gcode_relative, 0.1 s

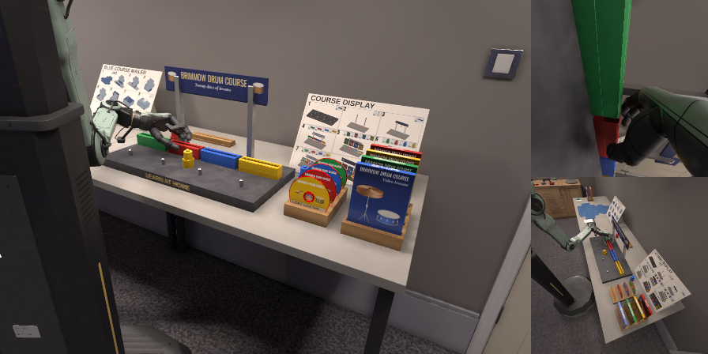R 556 -149 68, -35 -79 -51, 86 -48 16, 46, tips 19 23 149, 31 87 150, 8 89 149, -14 50 70. Base. Camera -652 -425 485, 91 -4 -41, -2 -100 4

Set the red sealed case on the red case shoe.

G91 G1 X-2.3 Y-2.3 Z8.7 A0.0 B0.0 C0.0 S48.8
M100 (ring) 0.0 -0.2 3.6
